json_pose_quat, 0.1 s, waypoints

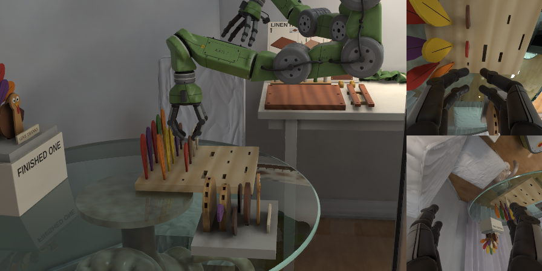R 540 -443 329, 40 39 -83, -69 72 0, 126, tips 18 -74 147, 18 74 147, -18 74 147, -18 -74 147. L 538 198 157, -4 6 -100, -98 -17 3, 19, tips 19 17 146, 18 -17 146, -18 -17 146, -18 17 146. Base. Camera 69 1588 651, 28 -91 -32, -96 -28 -3
{"right": {"position": [0.540, -0.443, 0.329], "rotation": [0.273, -0.356, 0.887, 0.112], "gripper": 0.126, "thumb": [0.018, -0.074, 0.147], "index": [0.018, 0.074, 0.147], "middle": [-0.018, 0.074, 0.147], "ring": [-0.018, -0.074, 0.147]}, "left": {"position": [0.538, 0.198, 0.157], "rotation": [0.010, -0.765, 0.643, 0.033], "gripper": 0.019, "thumb": [0.019, 0.017, 0.146], "index": [0.018, -0.017, 0.146], "middle": [-0.018, -0.017, 0.146], "ring": [-0.018, 0.017, 0.146]}, "base": [0.000, 0.000, 0.000]}

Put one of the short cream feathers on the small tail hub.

{"right": {"rotation": [0.272, -0.352, 0.889, 0.110]}, "left": {"position": [0.537, 0.198, 0.157], "rotation": [0.007, -0.766, 0.642, 0.031], "index": [0.018, -0.018, 0.147], "middle": [-0.018, -0.018, 0.146]}, "base": [-0.005, -0.035, -0.053]}
